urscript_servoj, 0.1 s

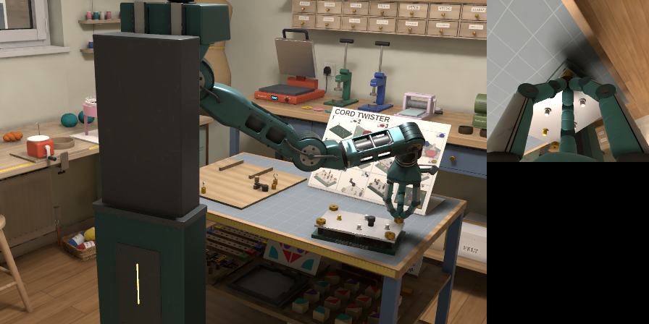R joints 63 52 53 37 -90 115, 401 -481 72, -1 0 -100, -99 -14 1, 5, tips 0 -11 153, 10 6 153, -9 5 153. Torso joints 676. Base. Camera -1104 -644 651, 88 37 -29, 40 -92 2
servoj([1.0912, 0.9073, 0.9312, 0.6384, -1.5711, 2.0018])
rq_move(246)
set_thumb([0.000, -0.011, 0.153])
set_index([0.010, 0.006, 0.153])
set_middle([-0.009, 0.005, 0.153])
set_torso([0.676])
set_base([0.000, 0.000, 0.0000])

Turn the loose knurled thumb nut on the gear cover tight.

servoj([1.0992, 0.9636, 0.7761, 0.6779, -1.5909, 1.8134])
rq_move(245)
set_index([0.010, 0.005, 0.152])
set_middle([-0.009, 0.006, 0.153])
